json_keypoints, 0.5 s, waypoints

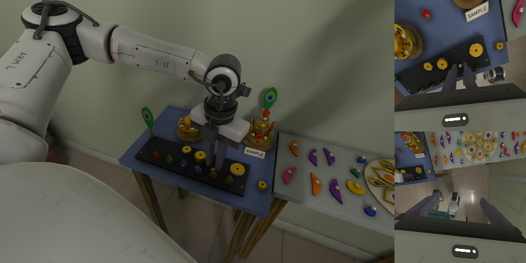R 404 -175 362, 0 0 -100, 0 -100 0, 128. L 405 205 34, 0 0 -100, 2 -100 0, 19. Base. Head 38 43. Camera 135 52 437, 58 46 -68, 62 -78 0
{"right": {"points": [404.2, -174.7, 482.1, 404.2, -100.6, 362.1, 404.2, -248.6, 362.0]}, "left": {"points": [405.3, 205.2, 153.6, 405.6, 185.7, 33.5, 404.7, 224.9, 33.6]}, "base": [0.0, 0.0, 0.000], "head": [0.671, 0.746]}

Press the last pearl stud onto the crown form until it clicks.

{"right": {"points": [404.3, -174.6, 482.0, 404.3, -100.6, 362.0, 404.3, -248.6, 362.0]}, "left": {"points": [404.6, 206.1, 133.6, 404.7, 186.7, 13.5, 403.8, 226.0, 13.6]}, "base": [-0.1, 0.0, 0.000]}
